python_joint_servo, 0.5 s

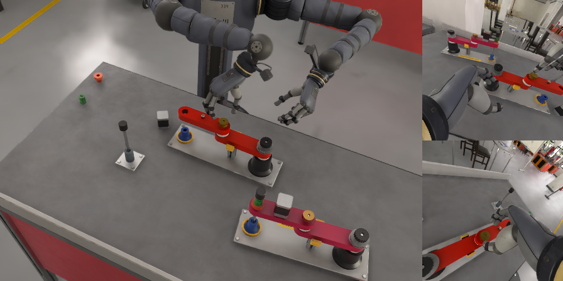R joints 109 -12 -97 54 78 -112 130, 597 55 203, 14 5 -99, 35 -94 1, 49, tips 15 15 124, 24 79 125, 7 80 126, -10 40 66, -22 40 59. L joints 78 81 -76 118 87 -33 66, 529 237 162, 13 -76 -64, -99 -17 0, 56, tips 15 -11 124, 24 -82 126, 6 -82 125, -10 -40 66, -22 -40 59. Torso joints 592. Base. Camera 1448 40 1077, -64 -1 -77, -8 100 5
right.servo_j([1.903, -0.213, -1.696, 0.939, 1.358, -1.950, 2.276])
right.gripper.move(0.049)
right.move_thumb(0.015, 0.015, 0.124)
right.move_index(0.024, 0.079, 0.125)
right.move_middle(0.007, 0.080, 0.126)
right.move_ring(-0.010, 0.040, 0.066)
right.move_little(-0.022, 0.040, 0.059)
left.servo_j([1.359, 1.413, -1.331, 2.067, 1.521, -0.578, 1.149])
left.gripper.move(0.056)
left.move_thumb(0.015, -0.011, 0.124)
left.move_index(0.024, -0.082, 0.126)
left.move_middle(0.006, -0.082, 0.125)
left.move_ring(-0.010, -0.040, 0.066)
left.move_little(-0.022, -0.040, 0.059)
torso.move(0.592)
base.move(0.000, 0.000, 0.000)

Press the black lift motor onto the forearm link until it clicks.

right.servo_j([1.958, 0.077, -1.686, 1.523, 1.167, -1.757, 2.623])
right.gripper.move(0.050)
right.move_middle(0.006, 0.080, 0.125)
right.move_little(-0.021, 0.039, 0.059)
left.servo_j([1.358, 1.414, -1.331, 2.067, 1.520, -0.577, 1.149])
left.move_thumb(0.016, -0.011, 0.124)
